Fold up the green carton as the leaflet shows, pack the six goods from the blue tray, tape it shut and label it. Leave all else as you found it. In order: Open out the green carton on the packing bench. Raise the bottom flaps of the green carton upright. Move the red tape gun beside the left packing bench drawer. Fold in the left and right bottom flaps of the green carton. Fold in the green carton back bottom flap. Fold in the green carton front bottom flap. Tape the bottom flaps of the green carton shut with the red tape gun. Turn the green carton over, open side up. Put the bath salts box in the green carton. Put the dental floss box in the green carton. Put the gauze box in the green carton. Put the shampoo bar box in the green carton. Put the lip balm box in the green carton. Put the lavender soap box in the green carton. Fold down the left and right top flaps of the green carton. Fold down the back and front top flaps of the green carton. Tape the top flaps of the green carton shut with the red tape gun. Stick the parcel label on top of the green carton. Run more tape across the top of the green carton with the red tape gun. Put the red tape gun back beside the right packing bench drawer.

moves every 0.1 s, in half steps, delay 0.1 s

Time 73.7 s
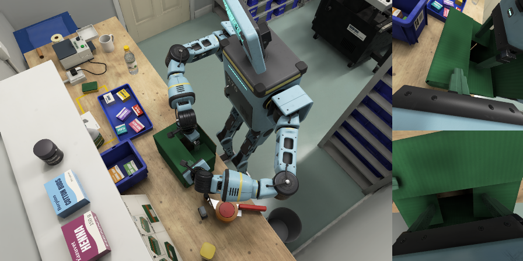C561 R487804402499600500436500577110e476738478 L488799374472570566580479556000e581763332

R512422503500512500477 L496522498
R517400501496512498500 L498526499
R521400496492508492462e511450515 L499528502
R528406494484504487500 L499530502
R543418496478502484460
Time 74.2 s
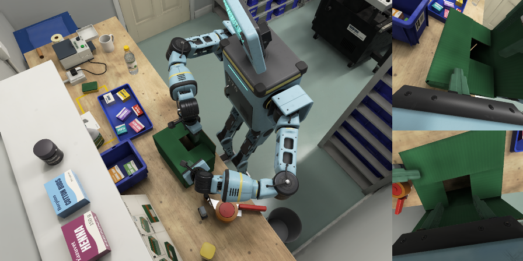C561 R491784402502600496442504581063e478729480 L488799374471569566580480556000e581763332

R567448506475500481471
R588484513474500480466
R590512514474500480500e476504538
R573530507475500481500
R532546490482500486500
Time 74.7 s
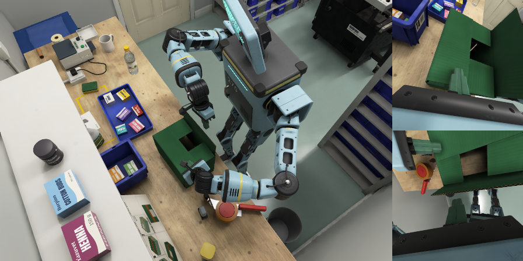C561 R511773404518595473445532577000e473725491 L488799374471569566580480556000e581764332

R489556474489500491500
R456538460493500495500
R439516455
R437518454
R438536457500500500500
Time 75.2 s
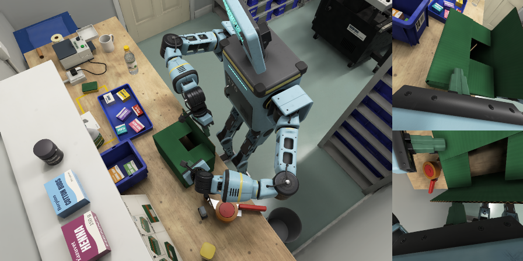C561 R508783397525590464448544574000e469735490 L487799373471569566580480557000e581763332

R446554462e500534478 L503530503498502495500
R457570469e500536480
R472576480e500540485
R485570489e498536490 L501528503498500495515
R494544498e500520496 L505526504
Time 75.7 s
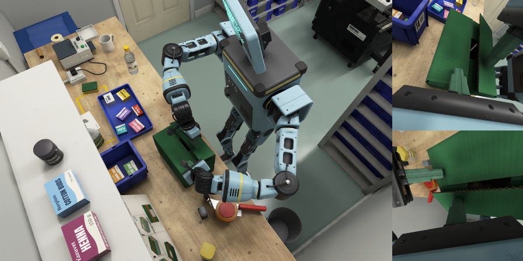C561 R496796389525590463448544573000e469745485 L488799374471569566580480556000e581764332

R500522500e499508497 L510524508497500497528
L511524509
L510524506496500494518
L511522509
L512522507498500495517
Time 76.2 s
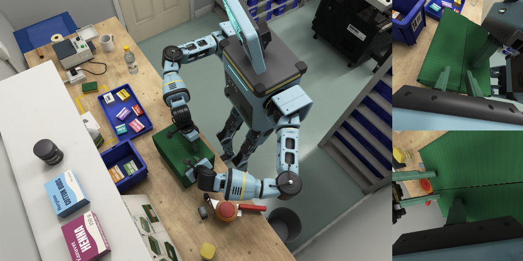C561 R495801388524590463448544573000e469747484 L491798376471569566581481556043e584763332

L515518511e509496499
L512518507498500495500
L510522506493500501500
L507524503489500511500
L507526503486500514500
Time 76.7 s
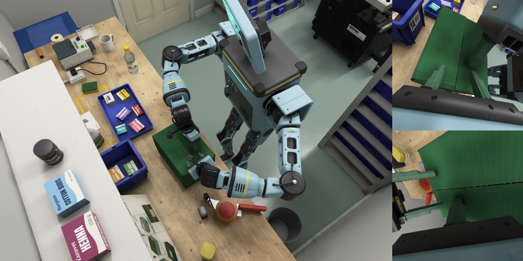C561 R496801388525590464449544573000e469747485 L493798378468570563581486557060e588762331

R496506498501500503514 L507526503486500514500
R491480501497498512510 L506524502491502505500
R486456503491496522532
R480466507485496537500
R473492508478494552540
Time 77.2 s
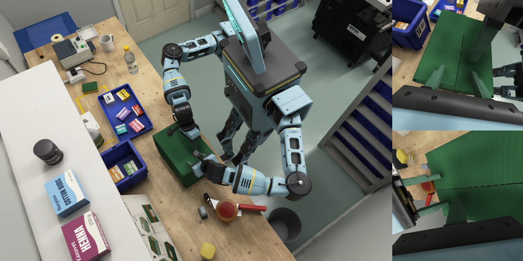C561 R494796389518590461444542571000e469742486 L494799378459571557582501558060e592762331

R472502510476492557540e507440525 L503520499499500497500
R470502509476494557540
R470502509476494557540
R470500509476492557540
R470498509475492559540
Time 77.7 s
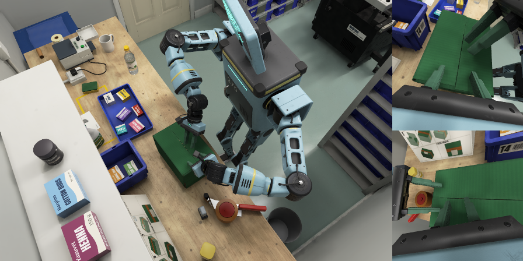C561 R487794392476578442423521560039e471728492 L494799378459570558581500558060e593763331

R475494509475494555540
R486496503484496532533
R494500498495498511500
hold
hold
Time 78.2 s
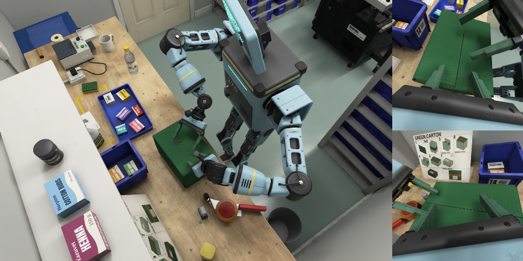C561 R482793394455554430416500554101e471728492 L494799378459571558581500558060e593763331

hold
L500520500497502497500
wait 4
R499502497
R500502496
hold
hold
R498502499
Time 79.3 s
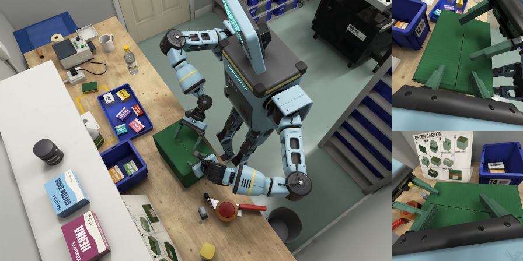C561 R482793393454555430416500554101e471728491 L494799378459571558582500558060e593762331

R498506499
R497526501e498512495
R497544501e496524490
R497546501e494530489
R497538501e493526491
R499532502
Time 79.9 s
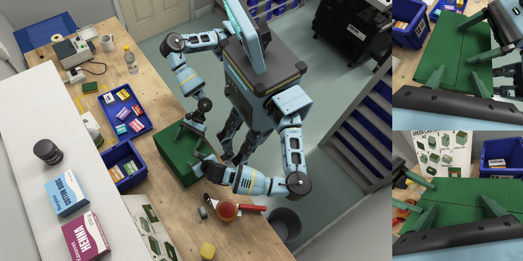C561 R482799394454554429416500554101e470732490 L494799378459571557582500558060e593762331

hold
hold
R497532501
hold
Re485538505
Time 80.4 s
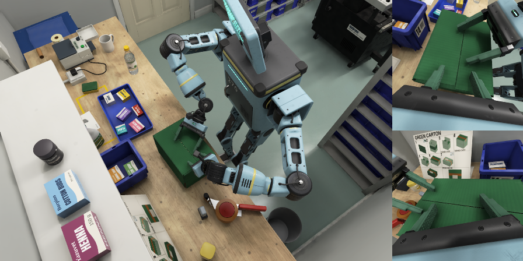C561 R482799394453551428416500554101e470733490 L494799379459571558582500558060e592763331

R498532499e473568513
R498532499509498495500e472580514
Re475582513
Re480584511
Re486586512
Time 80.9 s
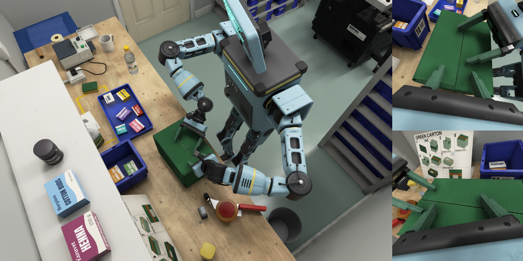C561 R482799394454551428416500554101e464747493 L494799378459571558582500558060e593763331

Re492586510
Re497584507
Re503586508
Re508586506
R496532498e513584505
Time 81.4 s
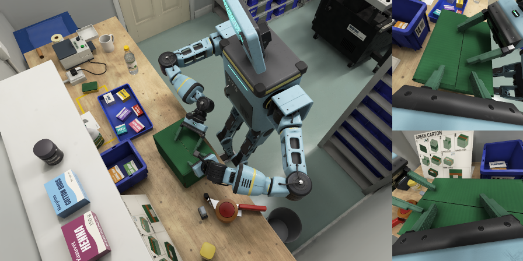C561 R483799394454551428416500554101e462768496 L494799378459571557582500558060e592763331

Re516580502
Re514554502
hold
hold
hold
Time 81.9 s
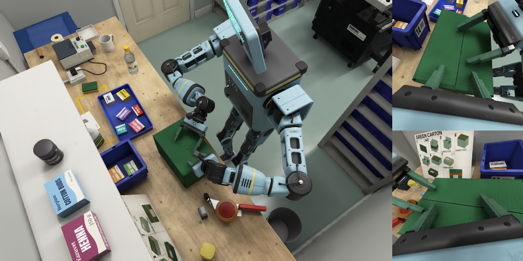C561 R483799394454551428416500554101e465782497 L494799378459571557582500558060e593762331

R496530500 L502480496497500497500
L511446489497496497503
L537444468498482499503
L568476446497468497494
R498530499 L588502430498460495500
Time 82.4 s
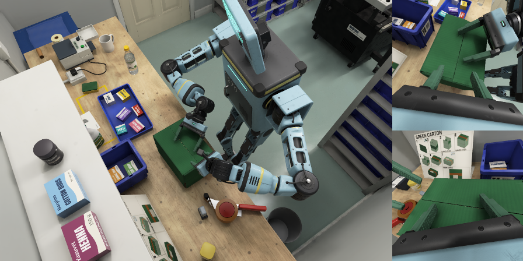C561 R482799394454551428416500554101e465782497 L500791374455573552576500565063e598760331

L594516424498456495495
L595524423499456493500
L594528424499458493500
L594538426498460495500e607506555
L589550431498464495500
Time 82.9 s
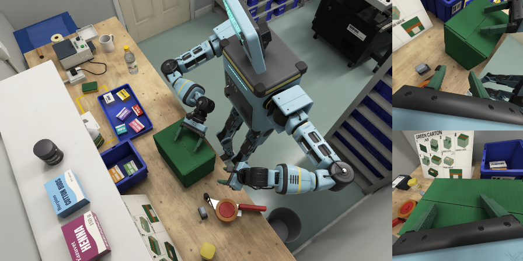C561 R482799394454552428416500554101e465782497 L527795354442576529543499590053e633759340

L577566439498470495500
L569580444498476495503
L562588450499482497500
L561592452499484497500
L560592454499484497496e526502526
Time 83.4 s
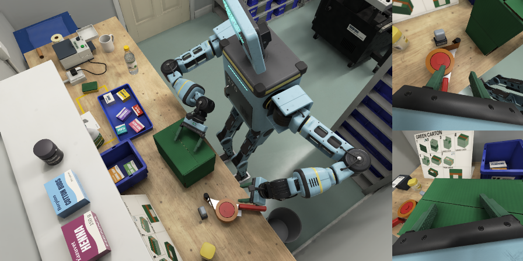C561 R482799394454552428416500554101e465782497 L547815338438578513520499598056e653759353

L555586456499484497500e518506518
L533554473499490497500e511506511
Le505502504
hold
hold
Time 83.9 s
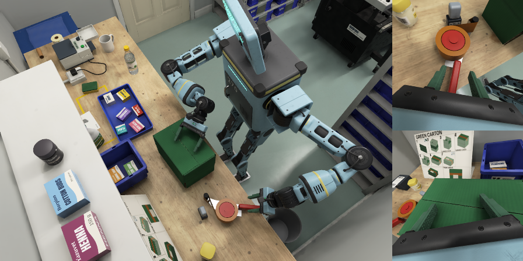C561 R482799394454552428416500554101e465782497 L557829332438578507512500599052e657760358

hold
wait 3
L497504497
hold
hold
hold
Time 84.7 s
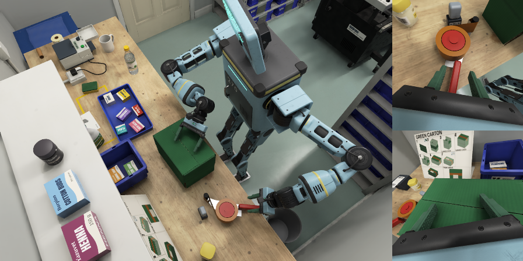C561 R482799394454552428416500554101e465782497 L557829331439579507512500599052e657760357

L486544498500498500500
L472586499
L477586499
L490560498
L499532497
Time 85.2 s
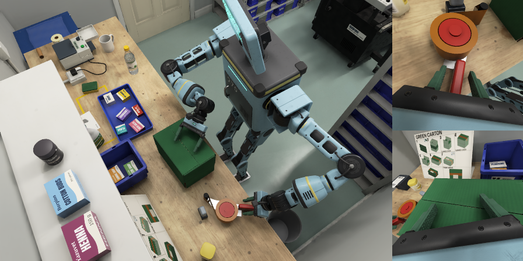C561 R482799394454552428416500554101e465782497 L553844332439579507511500599052e650761351

hold
hold
L498502499500500500460
L498502499500500500460
L498502499501500498460
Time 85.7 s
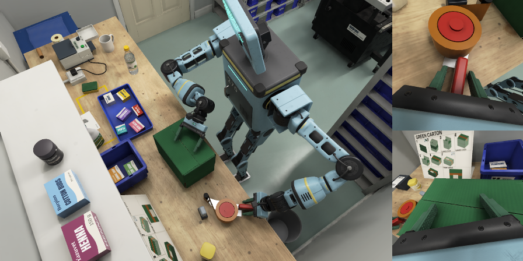C561 R482799394454551428416500554101e465782497 L553847332438578507511500599041e648761349

L498500499501500498466
hold
hold
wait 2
L498456499
L498412499
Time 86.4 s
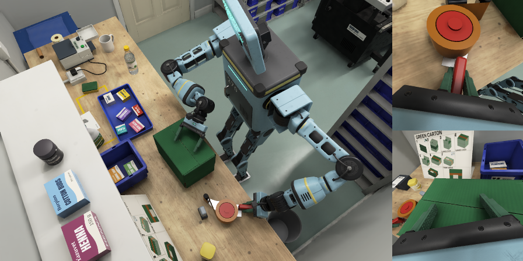C561 R482799394454551428416500554101e465782497 L553846332440579507511499599022e648761349

L496390498e539496536
L497388501498502504500
L492388503494508508500
L483390510488518512500
L473396519482532516500
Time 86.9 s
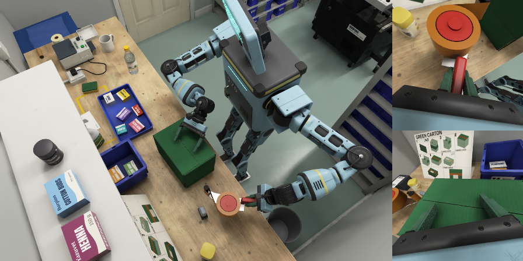C561 R482799394454551428416500554101e465782497 L552817332439579507515503599022e656759357

L467404527476542520500
L464414530471546523500e495520496
L464418530470548524500e489522489
L464422530469548522500e484516482
L464426530468546519500
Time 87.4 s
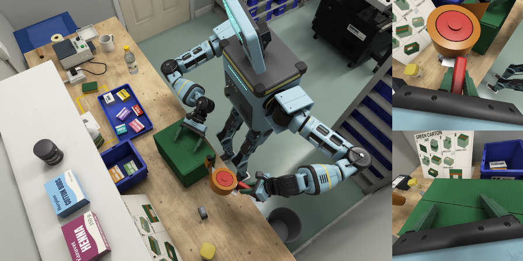C561 R482799394454552428416500554101e465782497 L544792340430570517551532580022e655762356

L465434531465544516500
L467438527462542514500
L467442527460540514500
L467446527459538511500
L467446527457538510500
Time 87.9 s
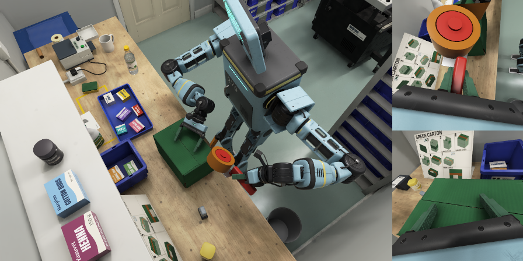C561 R482799394454551428416500554101e465782497 L535775349430569520571561536022e647762349

L468446526455536509500
L466444525454532507500
L466442525453528504500
L467438523449526503500
L467434521447522502500
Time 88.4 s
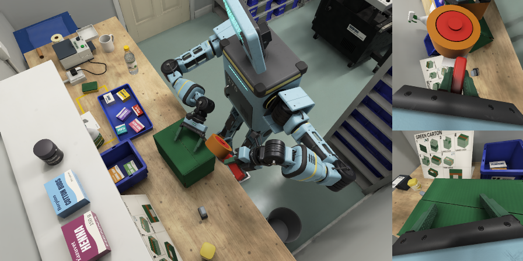C561 R482799394454551428416500554101e465782497 L527759356432573508571568481022e633757340

L466432520447518502500
L466432520446516499500
L466430520446516499500e416446489
L464430520445516501500e425440499
L455432525445516501500
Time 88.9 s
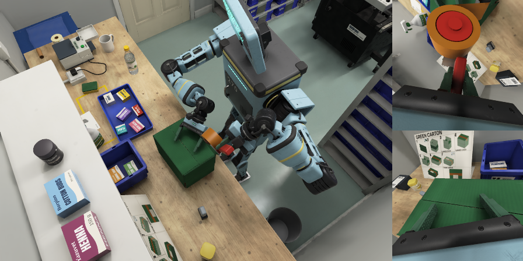C561 R482799394454551428416500554101e465782497 L518740362432571480565544437022e609746333

L439440531448514500500
L410466540463510500500
L382496548478506500500
L373518551490504498500
L371528550
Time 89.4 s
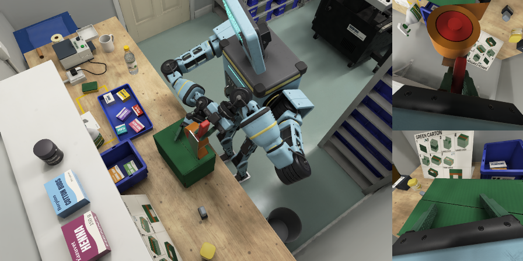C561 R482799394454551428416500554101e465782497 L495731373430561462558516420022e581730338

L372532548e394488547
L371532550500500500500e398492553
L374532554e401496561
L380534560501500498500
L403528581
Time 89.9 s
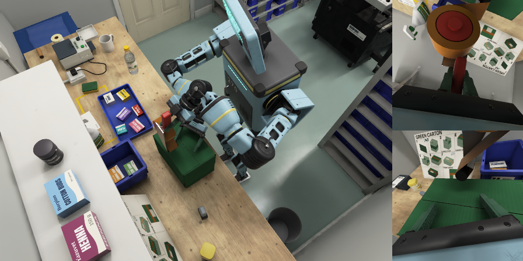C561 R482799394454552428416500554101e465782497 L461739388431561460558514420022e552727352

L431526603
L457522619
L473520623
L481530618501502498500
L487546603497502497500e455504583
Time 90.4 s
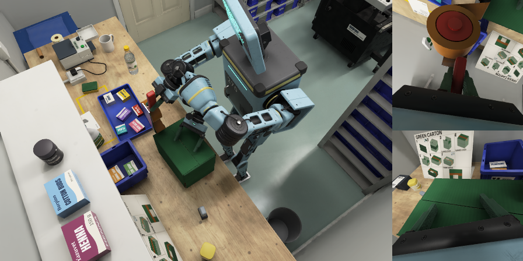C561 R482799394454551428416500554101e465782497 L447746418431561460558513419022e530726375

L499570575492500492500e466514562
L510584548489500491500e474524541
L518582525489500491500e480526522
L520566510492500492500e488520508
L521542491496500494500
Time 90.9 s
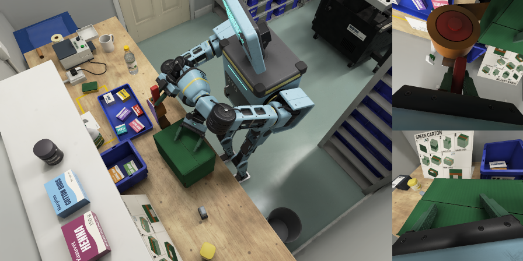C561 R482799394454551428416500554101e465782497 L449765434435561455558502419022e521731390

L519514475
L518504468
L518506473
L514504478
hold
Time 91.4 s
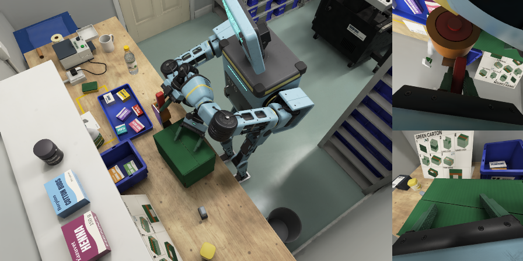C561 R482799394454551428416500554101e465782497 L454769430434562457557505418022e523733383

L503502488
hold
L502498490
L502484490
L502466490
L503456488
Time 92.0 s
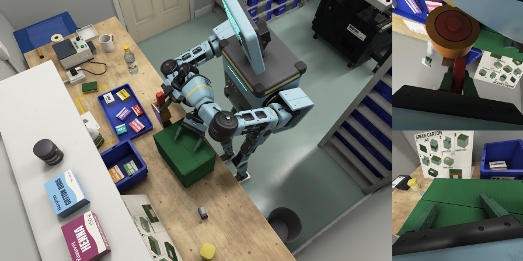C561 R482799394454551428416500554101e465782497 L454767429434562457558505418022e523733382

L503456488
L502458490
L502460490
L502466490
L502470490
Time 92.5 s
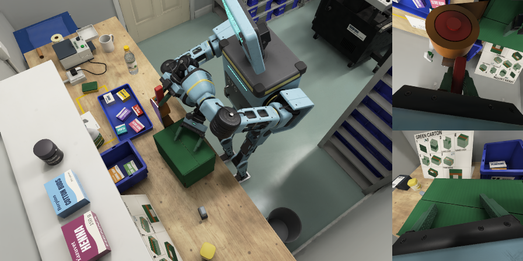C561 R482799394454551428416500554101e465782497 L454756429435562457558504418022e525728383

L501470492
L500472494
L496488500486500492500
L491502507483500489500
L488510512489500491500e495490533
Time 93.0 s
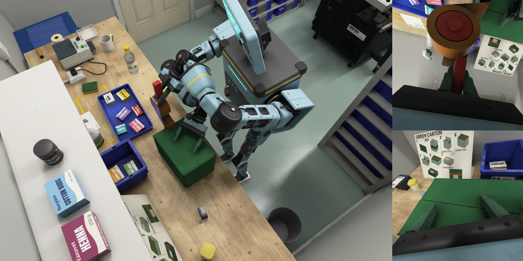C561 R482799394454552428416500554101e465782497 L454751429438561451558494419022e526724387

L492516510493500495500e499488523
L493520506495502496500e499492517
L492526503497500497500e497498512
L493524501501500498500e496502505
Le496508494
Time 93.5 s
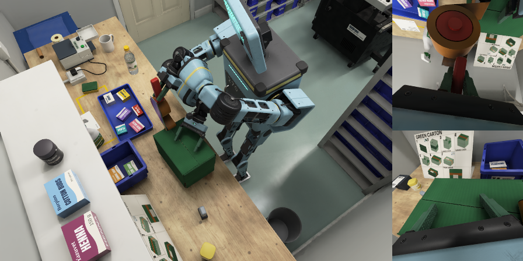C561 R483799394454551428416500554101e465782497 L453752432441560446558484420022e525720395

hold
hold
R496506498508500497500 L493518495
R503488499508502497490 L493514495
R531484498501520503500
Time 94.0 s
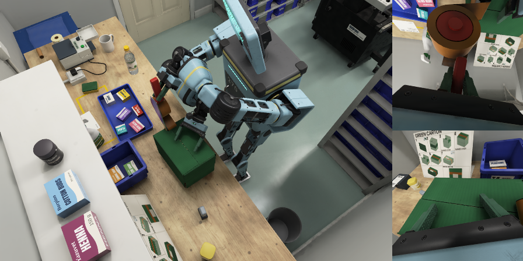C561 R483799394454553429416500554101e465782497 L452752432442560445558483420022e525720395

R565488501492540508481
R585498505490550509500e574508390
R579504507492548510500
R548522505495530507500
R514542502497512501500 L498514495
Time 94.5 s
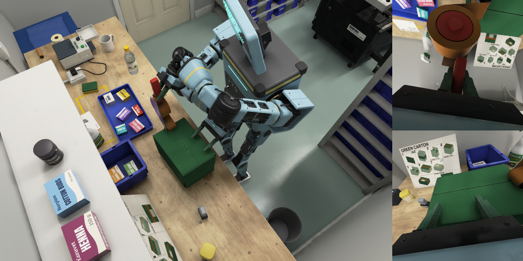C561 R501798395429546446440500580081e479783475 L452752431441560446558484420022e525720395

R497534501 L513514475
L530514450508500501500
L539514432
L541514428507500503500
L539514432
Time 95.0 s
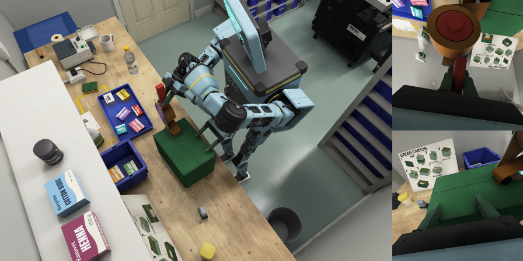C561 R501799395426541447442500582081e482785473 L460752422440560447557486419022e529719385

L540516436
L540516434508498501500e544506432
L539514432e548506431
L539514432507500503500e550512432
L541516433507500503500e552520433
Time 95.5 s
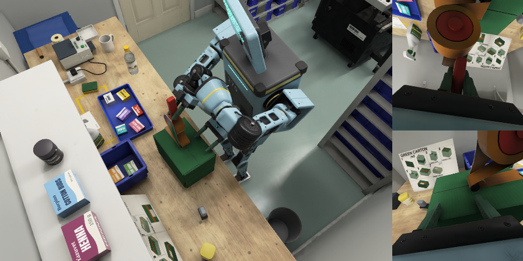C561 R501799395426541447442500581081e482785472 L471752405440560448558488419022e540719367

L541516433e557520435
R494532498 L540516430e560520438
L539516432506500500500e563522442
L541516433507500503500e567526443
L540514434509498504500e570528447
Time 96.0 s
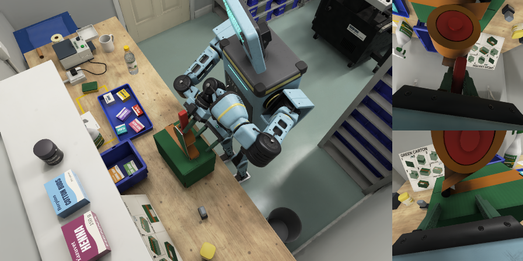C561 R501799395426541447442500581081e482785472 L483751389439560449557490419022e556722352

L538514436511498505500e570532451
L533514442516500509500
L529514447518500510500
L529514447520500510500
L529514447521500511500
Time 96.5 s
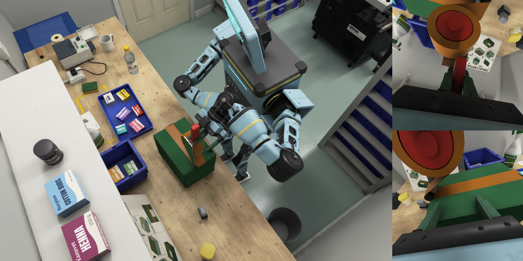C561 R501799396426541447442500581081e482785472 L493750375434560455558503419022e574729340

L535520441524500514500
L540522436530500521500
L546528426535498525500
L550534421537500526500
L551538419537500526500
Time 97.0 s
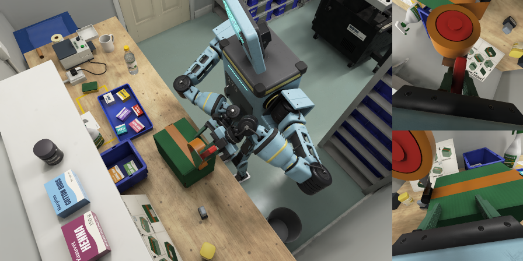C561 R501799395426541447442500582081e482785472 L505753359422557473554537424022e604745333

L550542421538500524500
L544552430536500524500
L537556442540498530500e605544555
L535564447542498530500e585538555
L534564449542500530500e570534551
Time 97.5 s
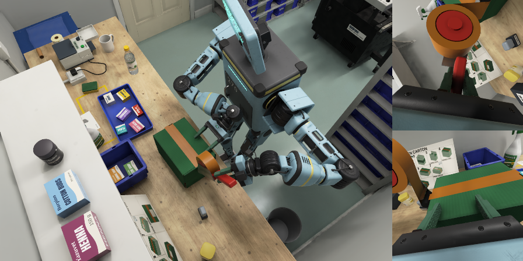C561 R501799395426541447442500582081e482785472 L517766341409542492539574445022e639762343

L527560455537500526500
L518548466529498523500
L502536490519498512500
L487518510
L486508514
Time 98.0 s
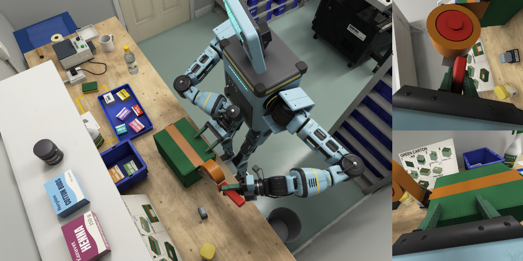C561 R501799395426541447442500582081e482785472 L522779333403525500524591466022e650769352

hold
hold
L494510504
L497518501
L497526501
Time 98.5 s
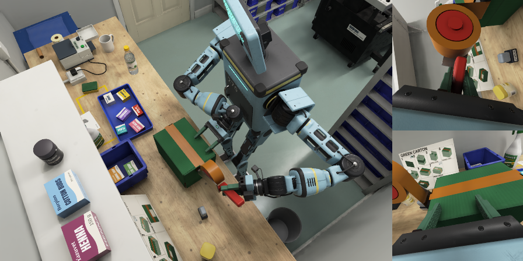C561 R501799395426541447442500581081e482785472 L522781334403526500524591465022e650768352

L495530502
L495532502
L494526504502500501500
L488502512494500493500
L482478523486500488500
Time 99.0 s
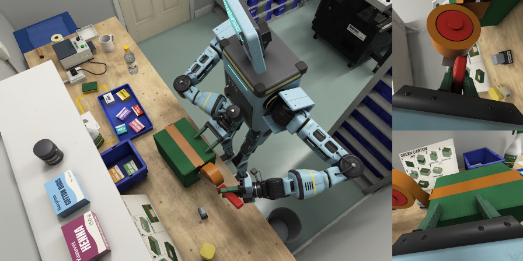C561 R501799395426541447442500581081e482785472 L522788334404527499525590465022e650770352

L478466528480502485500
L474460530477502482500
L472458532475500481500
L470460535475500483500
L469464539473500482500
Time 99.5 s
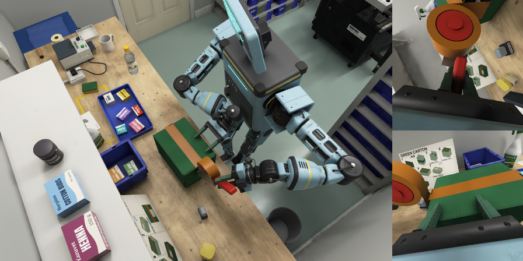C561 R501799395426541447442500582081e482785472 L516778342410542491540573445022e644762347

L466466540474500480500
L477474523482500486500
L501486492498500499500
L520498467510500508500
L528502458511500509500
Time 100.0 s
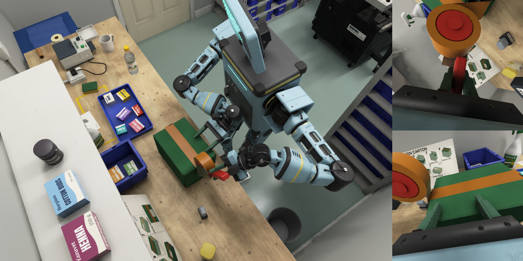C561 R501799395426541447442500581081e482785472 L513771347415550484547559434022e633759340

L527502457510500508500e539516525
L523502460511498509500
L518500466510498506500
L510500480
L500500494503500503500
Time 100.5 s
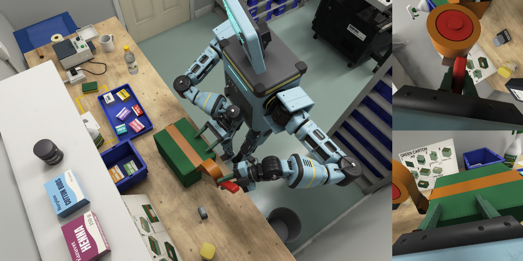C561 R501799395426541447442500582081e482785472 L520771337412546487544566439022e643762346

hold
L498502499502500501500
hold
R496528500 L500494500504500502500
R496504500 L517448501512500507500
